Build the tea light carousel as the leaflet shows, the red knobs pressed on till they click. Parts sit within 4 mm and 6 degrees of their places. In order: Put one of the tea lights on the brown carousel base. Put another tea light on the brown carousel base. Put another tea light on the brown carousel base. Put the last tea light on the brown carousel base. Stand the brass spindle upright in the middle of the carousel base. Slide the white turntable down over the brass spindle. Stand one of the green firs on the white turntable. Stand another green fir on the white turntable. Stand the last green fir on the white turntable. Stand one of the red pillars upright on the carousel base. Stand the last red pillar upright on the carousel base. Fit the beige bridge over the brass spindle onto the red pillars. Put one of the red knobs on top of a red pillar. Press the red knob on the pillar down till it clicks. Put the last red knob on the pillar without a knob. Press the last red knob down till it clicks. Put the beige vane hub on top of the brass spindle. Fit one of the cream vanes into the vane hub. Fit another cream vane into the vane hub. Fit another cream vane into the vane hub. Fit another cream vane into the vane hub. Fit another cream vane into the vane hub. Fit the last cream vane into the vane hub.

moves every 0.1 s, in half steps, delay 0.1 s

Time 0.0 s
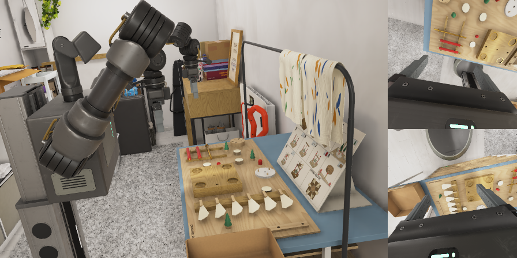C519 R464581506500600500490500599110e473503442 L492586622500600500510500401110e430509633

hold
B500500502
B500500508
B500500517
B500500527
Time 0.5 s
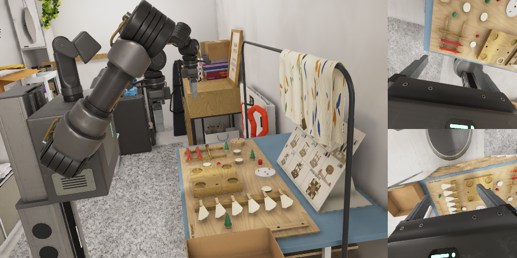C519 R464581507500600500488500599110e474503444 L489585624500600500513500401110e427509634

L498500504 B500500535
B500500543
B500500551
R498500501 B500500557
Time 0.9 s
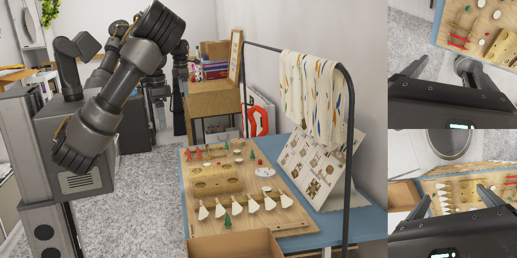C519 R463581517500600500476500597110e481503455 L475586636500600500524500403110e412509638

L497500499 B500500563
B500500569
B500500575
L498498501 B500500579
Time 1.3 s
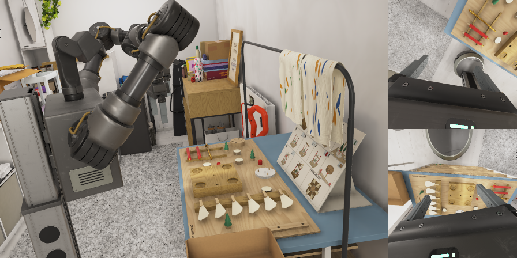C519 R460581532500600500458500591110e488503475 L448586651500600500542500409110e385509641

B500500583
B500500585
L497500499 B500500587
B500500588
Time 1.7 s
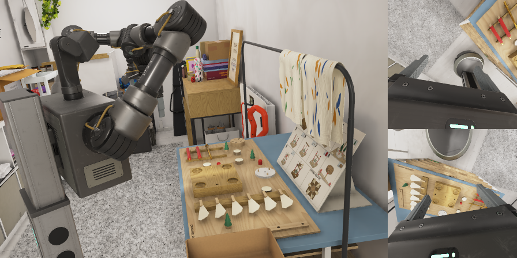C519 R451581549500600500437500578110e493503501 L410585662500600500563500422110e352509637

R498498501 B500500586
B500500588
B500500585
B500500582
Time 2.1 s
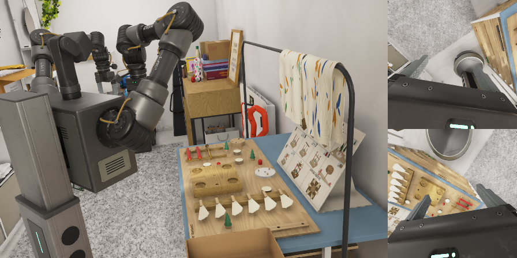C519 R438581564500600500420500560110e491503528 L371586664500600500580500440110e321509625

B500500579
B500500573
B500500568
R502500499 L503498501 B500500562
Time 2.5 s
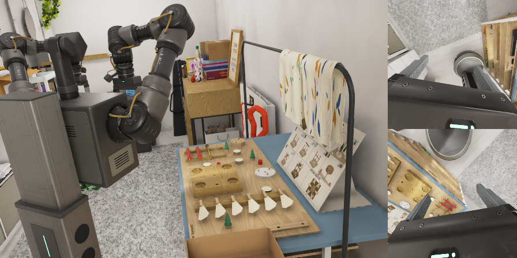C519 R424581574500600500409500541110e484503550 L337586657500600500591500459110e297509609

B500500555
L503500501 B500500548
B500500541
R502500499 L502500499 B500500532
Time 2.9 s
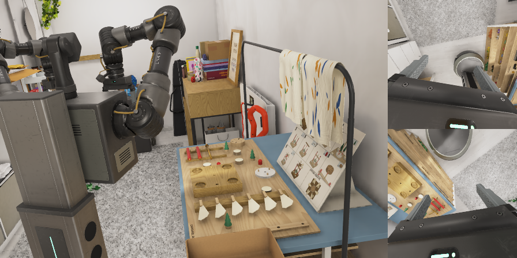C519 R414581579500600500404500528110e476503564 L317586649500600500596500472110e283509596

B500500524
L504498500 B500500515
R503500498 L506498501 B501500506
B510500501
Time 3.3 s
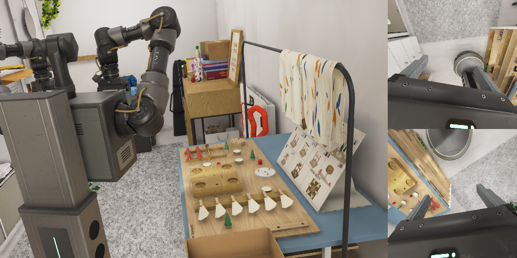C519 R411581581500600500403500523110e474503568 L310585646500600500597500477110e279509591

B525500499
B539500500
B543500499
R502504511 L501506509 B537500500
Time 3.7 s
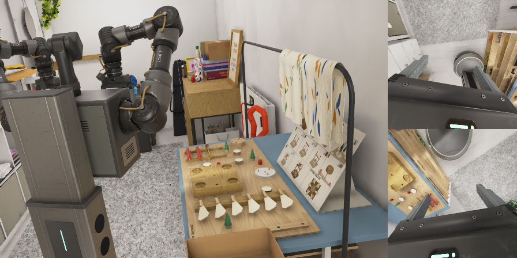C519 R414581594500600500403500523110e477503581 L313586659500600500597500477110e283509604

B523500500
B508500498
B500500492
B499500483
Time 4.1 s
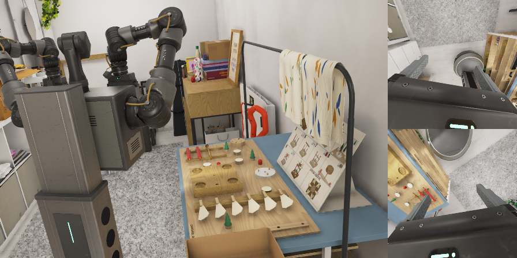C519 R416581599500600500403500524110e479503586 L315585665500600500597500476110e285509610

B500500474
L505504508 B500500465
L506502506 B500500458
R501498494 B500500451
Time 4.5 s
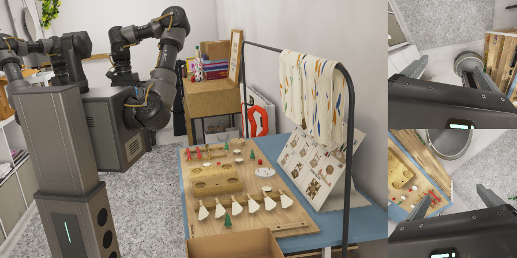C519 R423582597500600500405500533110e484503577 L329586672500600500595500467110e293509619

B500500443
B500500437
B500500431
B500500426
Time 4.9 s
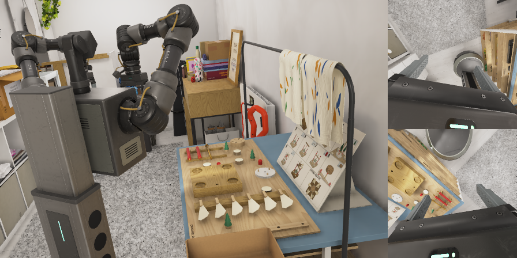C519 R435581589500600500413500549110e492503560 L356586680500600500587500451110e311509635

R502500499 L502498499 B500500422
L502498496 B500500418
B500500416
B500500413
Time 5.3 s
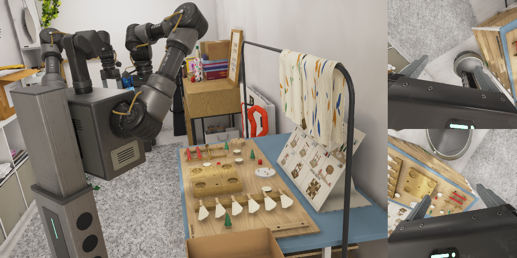C519 R449581577500600500426500567110e497503535 L392585683500600500574500433110e339509650

B500500412
B500500412
B500500413
B500500414
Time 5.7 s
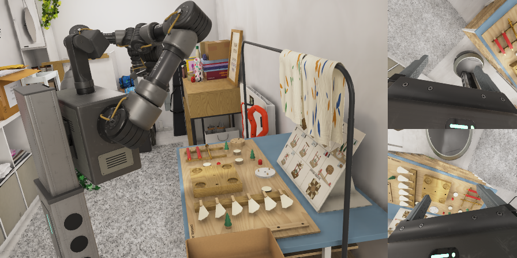C519 R460581560500600500445500584110e496503508 L432586677500600500555500416110e372509658

B500500418
B500500421
B500500424
B500500428
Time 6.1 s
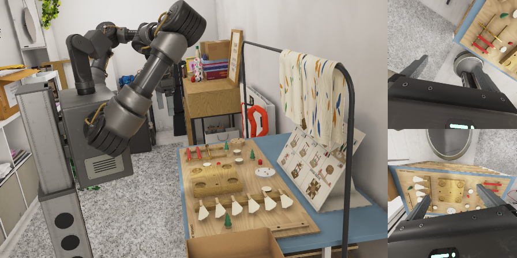C519 R466581543500600500466500594110e490503484 L465586663500600500534500406110e403509659

B500500435
B500500442
L497500502 B500500448
B500500456
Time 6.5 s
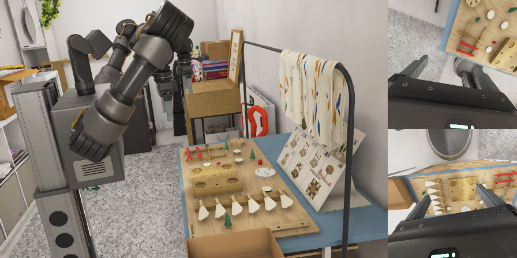C519 R468581529500600500483500598110e481503467 L488586648500600500517500402110e426509654

B500500464
B500500472
L499500503 B500500480
B500500489
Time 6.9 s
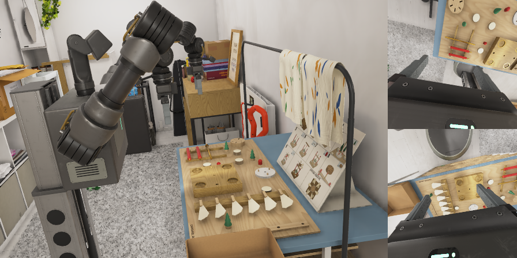C519 R468581523500600500491500600110e476503459 L498586639500600500509500400110e437509651

R499500503 L498500504
hold
hold
hold
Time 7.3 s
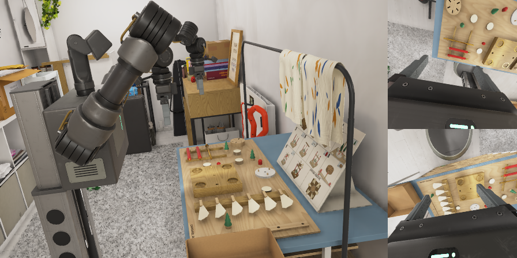C519 R468581522500600500492500600110e476503459 L499586639500600500508500400110e437509651

hold
hold
R500508500e500508500 L500508500e500508500
R500524500e500524500 L500524500e500524500
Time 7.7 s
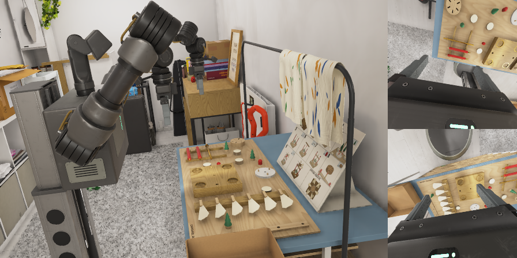C519 R468582522500600500492500600110e476504459 L499586639500600500508500400110e437510651

R500542500e503542501 L500542500e501542502
R500552500e503550501 L500552500e501550502
R500552500e503550501 L500552500e501550502
R500542500e497544499 L500542500e499544498
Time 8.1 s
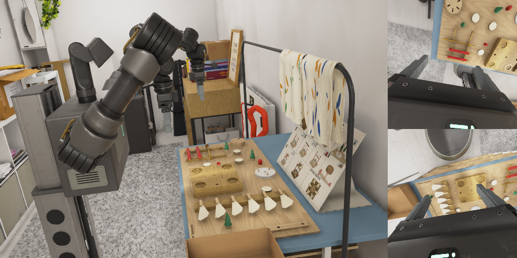C519 R468591522500600500492500600110e476512459 L499595639500600500508500400110e437518651

R500526500e494530499 L500526500e498530497
hold
R499500498 L499500498
hold
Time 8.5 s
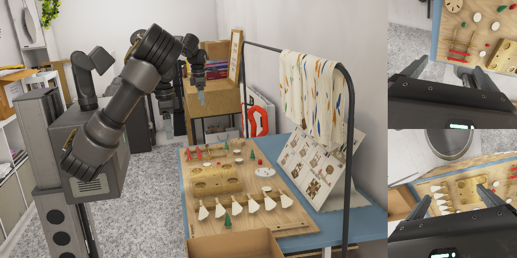C519 R468594522500600500492500600110e475516459 L499598639500600500508500400110e437522651

hold
L500500500
hold
L498498501
L494498506500498500500
L491496513499496498500
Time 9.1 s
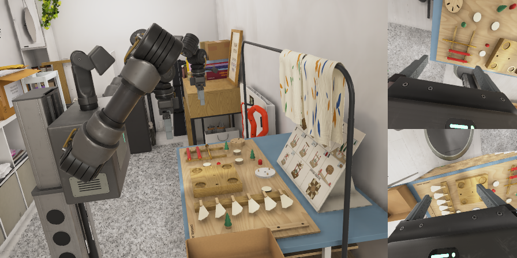C519 R468594522500600500492500600110e475516459 L499598639500600500508500400110e437522651

L487494520499494498500
L484492527498494497500
L477490531500492496500e463498516
L473490536498490494500e455498519
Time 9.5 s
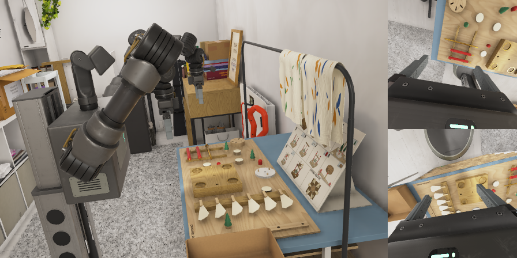C519 R468594522500600500492500600110e475516459 L496597643502600499512499401110e432523654

L468490539497488495500e450500522
L464492544494488494500e446506527
L458496546494486494500e439510532
L454500546493486493500e436516534
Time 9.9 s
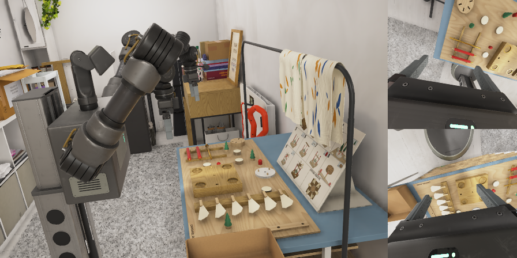C519 R468594522500600500492500600110e476516459 L490595651506600497520495402110e421523659

L451504546491486494500e432520534
L449508542488486493500e430528535
L448514538487486494500e431534537
L449522532486486493500e429542538
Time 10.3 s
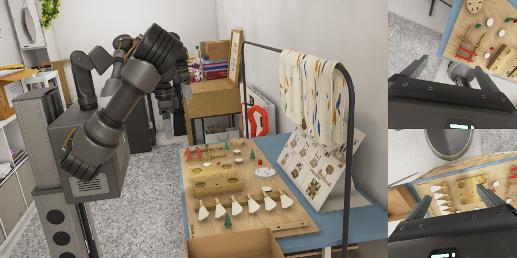C519 R468594522500600500492500600110e476516459 L480596659511599491529488405110e407529666

L452530526484488494500e434550538
L454538517481490493500e435560539
L459544507479494492500e441568538
L465548497477496493500e447574536
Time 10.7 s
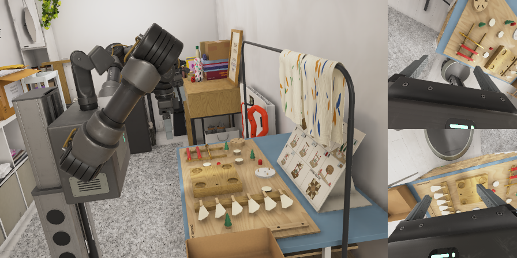C519 R468594522500600500492500600110e476516459 L471602664518596480535475410110e394540673

L474554486477498493500e460580535
L483554473475502495500
L491556460475506495500
L499554451475510495500e492592529
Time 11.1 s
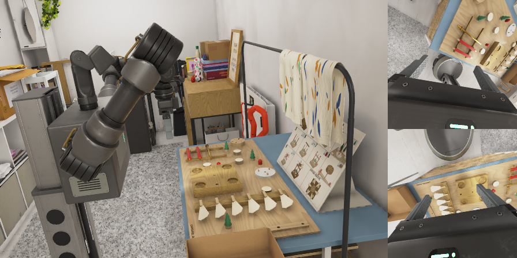C519 R468594522500600500492500600110e476516459 L466613660523591465533459415110e388556680

L508550438477514493500e507594526
L515546426477518493500e522596524
L521538418479522492500e535584518
L524532411481526493500e547576515
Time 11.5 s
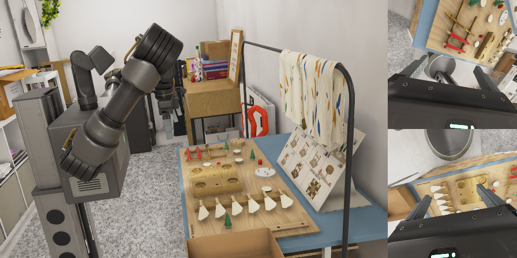C519 R468594522500600500492500600110e476516459 L468623648522583449523444420110e391574684

L528522406485528491500e561566511
L527516402487532491500e570560502
L525508401490534492500e577546501
L520502402494534494500e584530498
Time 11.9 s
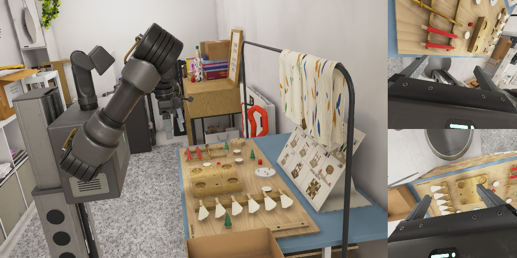C519 R468594522500600500492500600110e475516459 L473627630515576437504436423110e404586686

L519496407500534493500e587512492
L513494413505534492500e588504486
L509492418506536491500e587490484
L503490427509534492500e581478482
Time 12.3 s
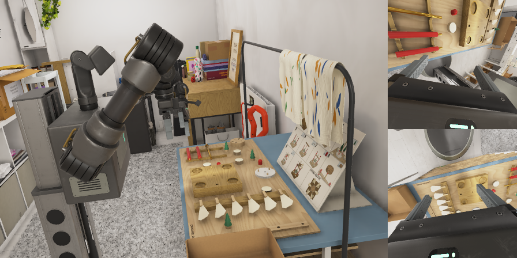C519 R468594522500600500492500600110e475516459 L477626612504576435483437424110e421587683

L501488435513532491500e576460475
L498490444519530493500e576454475
L495490456521528492500e565446472
L495490465522526490500e555438472
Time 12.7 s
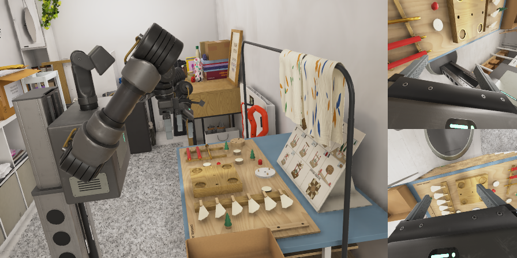C519 R468594522500600500492500600110e476516459 L477625600495582444464446424110e436579679

L494490475523524492500e551434468
L492490484525520491500e542432466
L492490491526518493500e534432468
L493490497526516493500e526426467
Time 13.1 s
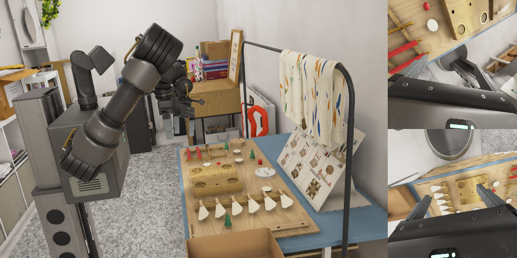C519 R468594522500600500492500600110e476516459 L476623595492591459449461423110e444566673

L495490503526514493500e519426467
L496490509525512491500e510428467
L497488514523510492500e506434468
L496486517522508493500e502438470
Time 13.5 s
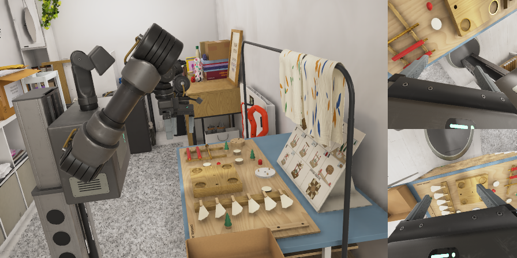C519 R468594522500600500492500600110e475516459 L475621596494597475441477423110e447552666

L495488518523506495500e501442471
L497488518520504494500e497448473
L497490518518502495500e494454475
L498488515516502495500e492458479
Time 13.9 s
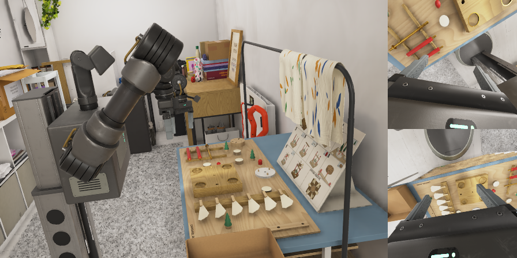C519 R468594522500600500492500600110e476516459 L474619600497599489437490423110e447542661

L497490514514502496500e494466483
L499490513510502496500e493472485
L499494510508500497500e495478489
L500496507506500498500e496486490
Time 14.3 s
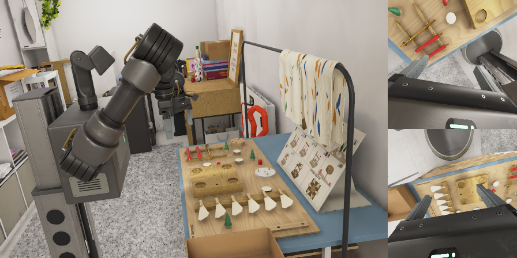C519 R468594522500600500492500600110e476516459 L474617603500600498436498423110e445536658

Le498494494
hold
L500498500
hold
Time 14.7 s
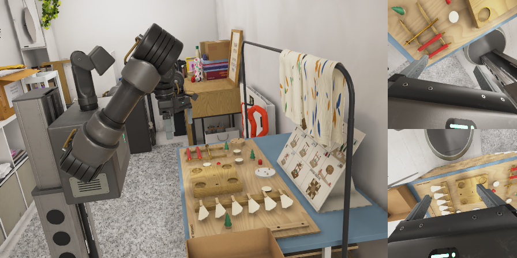C519 R468594522500600500492500600110e475516459 L474616603500600500436500423110e445535657

hold
R515506483500512500500 L513516491500500500496e516496488
R533514462500524500500 L530536481500500500468e535496473
R557526433500542500500e504510436 L555564467e567510457
R576538411500554500500e505518419 L572586456500500500460e589534450
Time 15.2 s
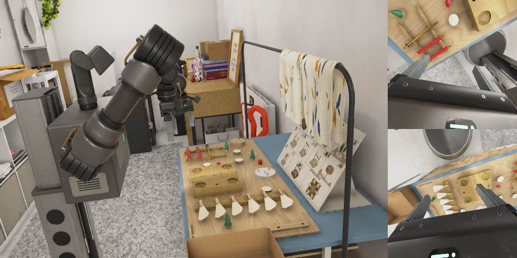C519 R474597516500600500506500600110e477518453 L479623600500600500436500423090e451535653

R587544399500564500500e510530408 L578604455500502500466e602556444
R590552395500568500500e508532412 L576614456e599568444
R591558397500568500500e505534419 L566614462
R589562398499566498500 L552608469
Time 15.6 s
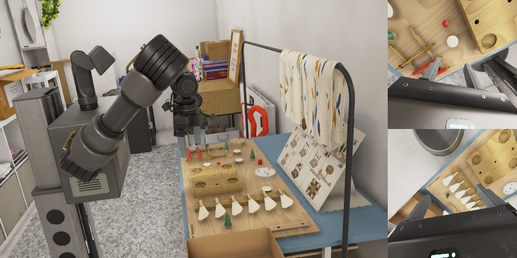C519 R491606497499600500548500588110e478524436 L494644592499600500435500424056e471547642

R584572401499564498500 L530584481
R578582407499560498500 L515558490
R565592423499550498500 L505528497
R550592442499538498500
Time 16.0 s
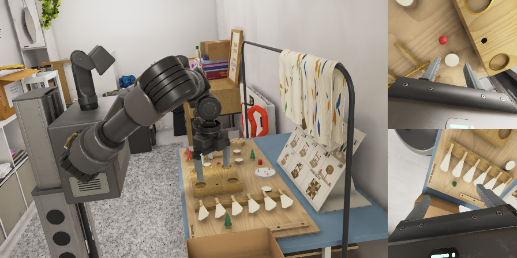C519 R506622479499600500579500562110e483536424 L498656590499600500435500424056e477556639

R529578467499522498500
R513556487e516532495 L498500501
R504528500
R501508502
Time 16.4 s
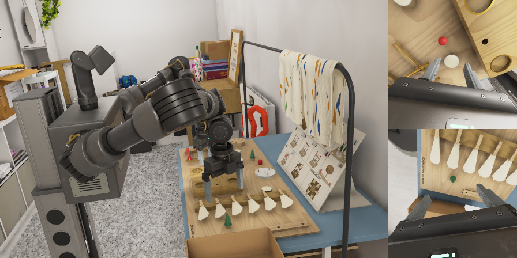C519 R510634475499600500584501554110e487544422 L498657590500600500435500424056e477557639

hold
hold
R500500500
L500510500
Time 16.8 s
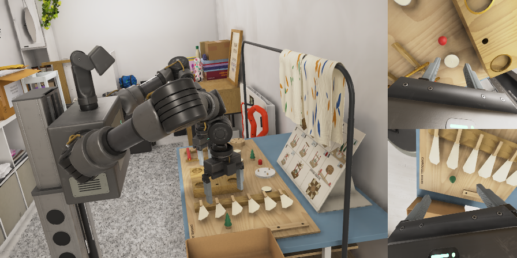C519 R510634475500600500584500554110e487544422 L498656590500600500435500424056e477557639

L503526501
L503532501500500500477
L503522501
hold
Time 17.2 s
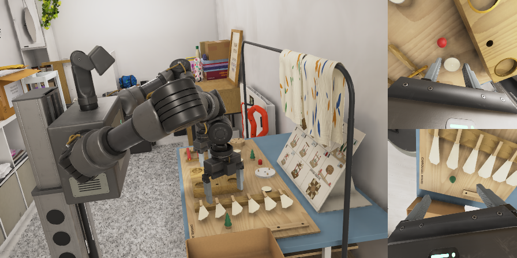C519 R510634475500600500584500554110e487544422 L498661590500600500435500424037e479560638

hold
hold
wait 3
R514500517500506500500 L499480498
R530500536500512500486 L496460493500504500500
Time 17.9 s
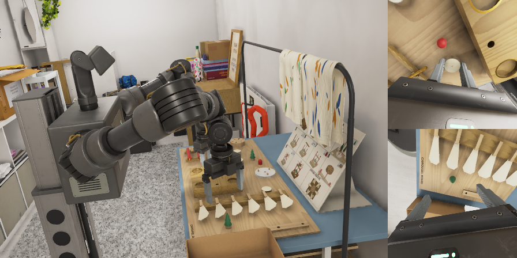C519 R511634476500600500585500553110e487544422 L498660590500600500435500424036e479560639

R554502563500518500500 L488434474500516500500e490444480
R572504582500524500467 L476424451500530500500
R587508599500528500500 L464426421500548500500
R589514602502530499468 L456446405501558502500
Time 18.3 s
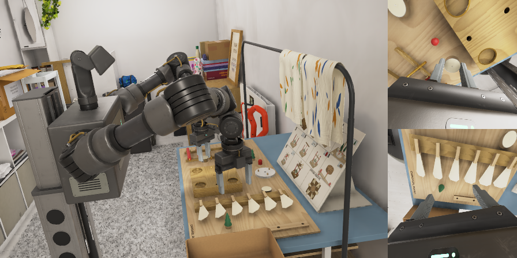C519 R523634490499600500592501540079e495546439 L494647581501600500423501436036e477549633

R592520607501530497500 L456480405501558502500
R592528603501528497492 L464512421500548500500
R592540603499528498500 L476534451498530501500e525516451
R587552599501528497500 L490534480498514501500
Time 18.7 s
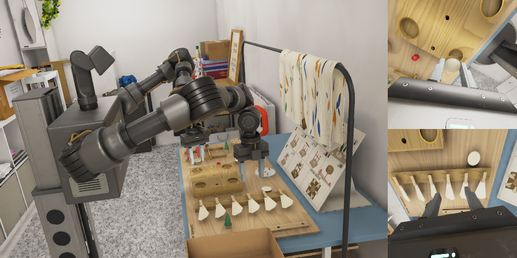C519 R541640510499600500598501522056e501554466 L487647565500600501407501464036e483547619

R570568583501524497500 L498522497
R550576560501516497500
R529568531501508497500 L499500498
R515550512501504497500
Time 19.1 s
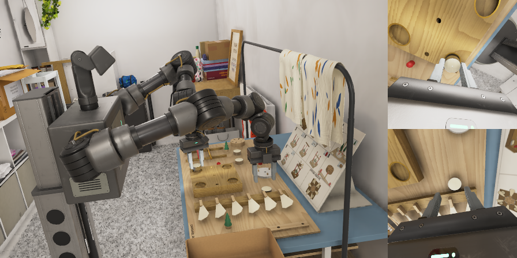C519 R551651522499600500599501510056e501565484 L487650565500600500406500466036e484549618

R506526501
L500500500
R500502500500500500500
hold
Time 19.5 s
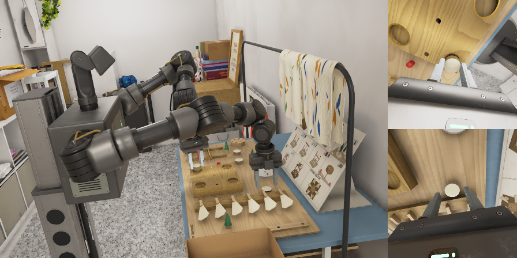C519 R552656523500600500600500509056e502571488 L487650565500600500406500466036e484549618

hold
hold
L500502500
L500506500
L500510500
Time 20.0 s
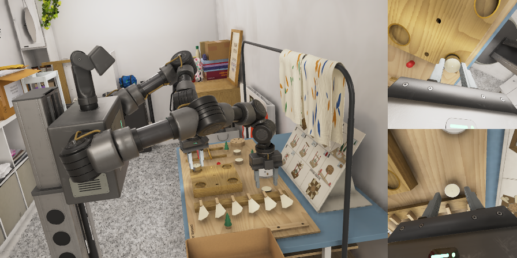C519 R552656523500600500600500509056e501571488 L487650565500600500406500466036e484549618

L500512500
L500512500
L500512500
L500510500
